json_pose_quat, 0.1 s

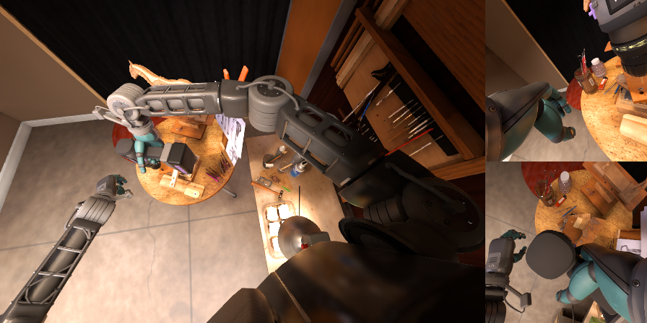R 547 90 316, -59 63 -51, 38 -35 -86, 45, tips 14 21 126, 28 122 116, 5 40 91, -10 35 95. L 636 244 161, 13 -2 -99, -99 4 -13, 29, tips 15 -25 124, 23 -69 125, 6 -69 125, -10 -41 66. Base. Camera 202 -36 836, 27 -24 -93, -65 -76 0
{"right": {"position": [0.547, 0.090, 0.316], "rotation": [0.463, -0.802, -0.336, 0.171], "gripper": 0.045, "thumb": [0.014, 0.021, 0.126], "index": [0.028, 0.122, 0.116], "middle": [0.005, 0.040, 0.091], "ring": [-0.010, 0.035, 0.095]}, "left": {"position": [0.636, 0.244, 0.161], "rotation": [0.041, -0.690, 0.721, -0.054], "gripper": 0.029, "thumb": [0.015, -0.025, 0.124], "index": [0.023, -0.069, 0.125], "middle": [0.006, -0.069, 0.125], "ring": [-0.010, -0.041, 0.066]}, "base": [0.000, 0.000, 0.000]}

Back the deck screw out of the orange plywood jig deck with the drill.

{"right": {"position": [0.547, 0.073, 0.359], "rotation": [0.455, -0.807, -0.335, 0.174], "gripper": 0.030, "thumb": [0.012, 0.036, 0.124], "middle": [0.006, 0.033, 0.079], "ring": [-0.009, 0.026, 0.084]}, "left": {"position": [0.637, 0.244, 0.162], "rotation": [0.042, -0.690, 0.721, -0.054], "gripper": 0.028, "index": [0.023, -0.068, 0.125], "middle": [0.006, -0.068, 0.125]}}
